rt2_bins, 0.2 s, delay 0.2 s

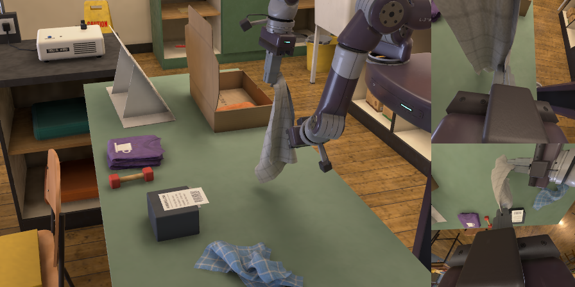R 479 -53 340, 14 0 -99, -14 99 -2, 2. L 414 -18 160, 0 -79 -62, -100 0 0, 5. Base. Camera 924 1137 815, -22 -86 -47, -97 25 -1

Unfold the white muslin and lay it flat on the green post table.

0 126 126 127 129 130 115 246 128 132 131 135 128 128 245 128 128 128
